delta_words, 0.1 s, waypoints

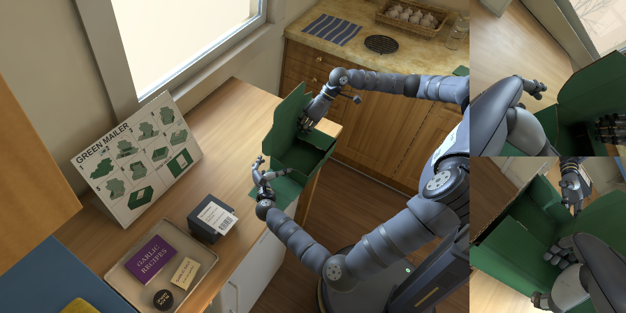R 304 979 993, -13 98 14, -63 3 -77, 53, tips 15 13 124, 21 81 126, 4 81 125, -13 82 122, -28 84 109. L 142 995 820, 63 7 78, 76 -25 -60, 96, tips 17 28 116, 21 -109 123, 4 -100 125, -10 -40 66, -23 -39 59. Base. Camera 1957, 0 76 65, 100 0 0

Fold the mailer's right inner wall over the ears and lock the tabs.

R right 2 down 20 away 4 tipaway 1 tipright 2 open 3t500500500i501506500r500500500 L right 24 down 2 away 24 tipaway 1 tipleft 1t500503499i500500500m500500500r500500501l500500501 B500500501
